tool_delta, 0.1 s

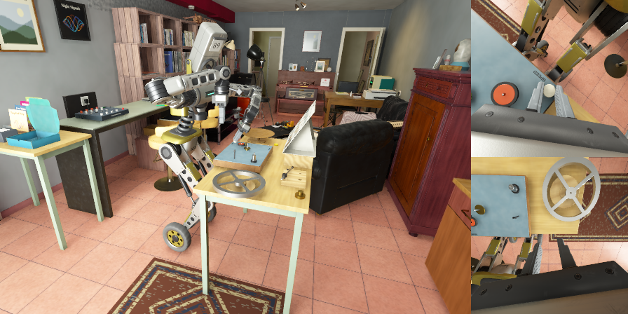R -54 284 1169, 0 100 0, -7 0 -100, 31. L 14 510 1586, -50 86 -10, -19 0 98, 22. Base. Camera 581, 1 37 93, 100 -2 0

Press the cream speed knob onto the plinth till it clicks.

R502500499500500500500 L499500502500498500514 B500500500
